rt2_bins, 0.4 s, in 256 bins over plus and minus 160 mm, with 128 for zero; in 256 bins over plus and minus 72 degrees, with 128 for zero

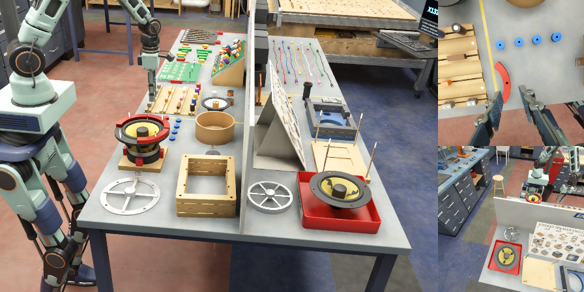R 364 295 129, 0 -1 -100, 15 -99 1, 34. Base. Camera 757 -1196 831, -6 85 -53, 99 10 4

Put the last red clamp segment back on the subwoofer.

0 126 137 76 128 129 116 192 128 128 128
